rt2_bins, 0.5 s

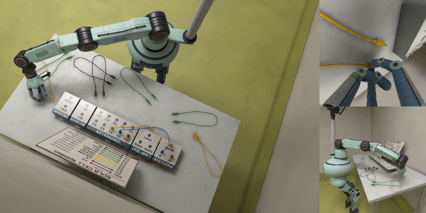R 365 -598 27, 55 27 -79, 72 32 61, 19, tips 0 28 101, 6 0 139, -17 5 146. Base. Camera 818 -43 1531, -31 8 -95, -9 99 11

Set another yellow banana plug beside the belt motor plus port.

0 128 128 159 128 128 128 249 128 128 128 128 128 128 128 128 128 128 128 128
